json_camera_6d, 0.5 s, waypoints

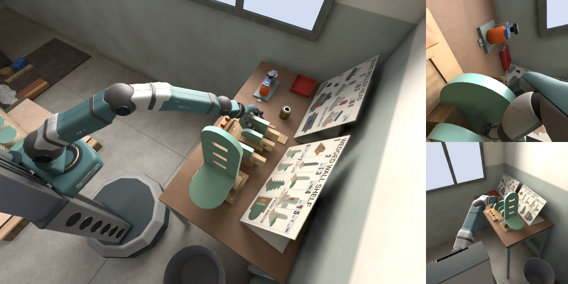R 199 -83 975, 49 68 55, 63 -71 32, 26, tips 15 26 125, 21 67 126, 5 67 126. Base. Camera 900, -2 -49 -87
{"arm": {"position": [0.199, -0.083, 0.975], "rotation": [-0.606, -0.185, 0.774, 0.625, -0.712, 0.320], "gripper": 0.026, "thumb": [0.015, 0.026, 0.125], "index": [0.021, 0.067, 0.126], "middle": [0.005, 0.067, 0.126]}, "base": [0.000, 0.000, 0.000]}

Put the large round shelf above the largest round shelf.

{"arm": {"position": [0.201, -0.079, 0.977], "rotation": [-0.603, -0.183, 0.776, 0.626, -0.712, 0.318], "gripper": 0.011, "thumb": [0.016, 0.037, 0.125], "index": [0.021, 0.059, 0.126], "middle": [0.005, 0.059, 0.126]}, "base": [0.000, 0.000, 0.000]}
